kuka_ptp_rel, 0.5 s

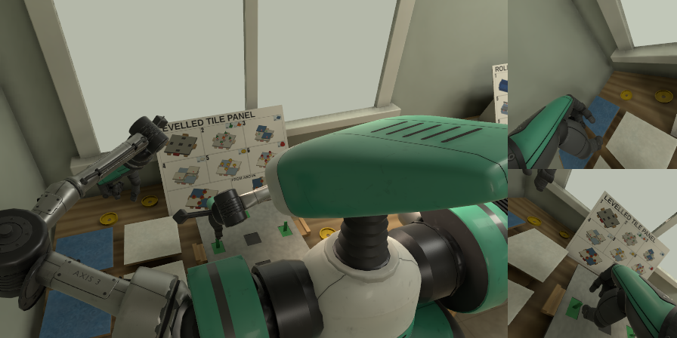R joints 94 2 -93 104 -135 99 -75, 423 135 116, 11 2 -99, 99 -8 11, 15, tips 15 26 124, 15 68 126, 7 43 74, -10 40 66, -22 39 59. L joints 131 61 -117 109 70 -99 104, 507 341 217, 1 1 -100, -47 -88 -1, 15, tips 15 -26 124, 15 -68 125, 6 -44 74, -10 -40 66, -21 -39 59. Torso joints 248. Base. Camera -228 250 798, 76 -25 -60, -32 -95 0

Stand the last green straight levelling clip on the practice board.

R: PTP_REL {A1 3.93, A2 7.99, A3 -0.94, A4 6.49, A5 5.24, A6 2.98, A7 6.20}
R: GRIP(14.4)
L: PTP_REL {A1 -0.02, A2 -0.06, A3 0.00, A4 -0.03, A5 0.01, A6 0.00, A7 0.03}
L: GRIP(15.0)
